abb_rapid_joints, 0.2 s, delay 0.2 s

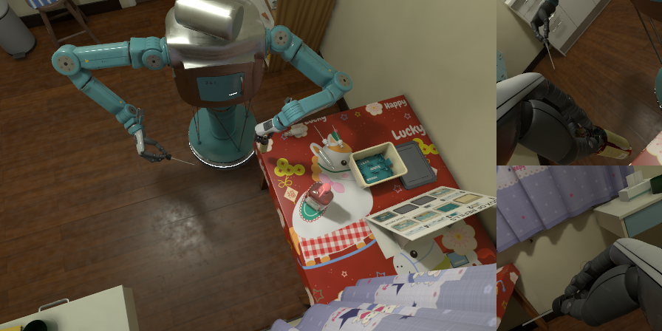R joints 27 98 -73 133 -78 -35 -144, 398 -283 845, 38 82 -43, 91 -42 0, 4, tips 16 35 124, 22 54 126, 4 55 125. L joints 67 52 -53 125 91 -79 -25, 400 148 882, 0 8 -100, 0 100 8, 11, tips 15 -31 124, 21 -56 126, 4 -58 125. Torso joints 209. Base. Camera 982 -49 2061, -37 9 -93, 16 99 3
T_ROB_R: MoveAbsJ [27.3,98.2,-72.6,133.4,-77.6,-35.0,-143.8], vmax, fine, tool0;
T_ROB_R: g_MoveTo 4.2;
T_ROB_R: Set_thumb [16.1,35.3,124.4];
T_ROB_R: Set_index [21.8,53.7,125.7];
T_ROB_R: Set_middle [4.5,55.3,125.1];
T_ROB_L: MoveAbsJ [67.2,52.2,-52.7,125.4,90.8,-78.7,-24.8], vmax, fine, tool0;
T_ROB_L: g_MoveTo 11.5;
T_ROB_L: Set_thumb [15.4,-30.8,124.3];
T_ROB_L: Set_index [21.1,-56.4,125.7];
T_ROB_L: Set_middle [3.9,-58.2,124.7];
Set_torso [209.5];
Set_base [0.0,0.0,0.0];

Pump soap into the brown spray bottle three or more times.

T_ROB_R: MoveAbsJ [27.3,98.2,-72.6,133.2,-77.8,-35.0,-143.6], vmax, fine, tool0;
T_ROB_R: g_MoveTo 0.0;
T_ROB_R: Set_thumb [15.1,49.3,119.4];
T_ROB_R: Set_index [20.8,46.8,122.7];
T_ROB_R: Set_middle [5.1,47.9,121.3];
T_ROB_L: MoveAbsJ [67.3,51.9,-52.8,125.3,90.7,-78.8,-24.7], vmax, fine, tool0;
T_ROB_L: g_MoveTo 0.2;
T_ROB_L: Set_thumb [16.6,-38.7,122.3];
T_ROB_L: Set_index [20.8,-51.0,123.9];
T_ROB_L: Set_middle [4.1,-56.8,124.3];
Set_base [-60.6,84.7,8.6];
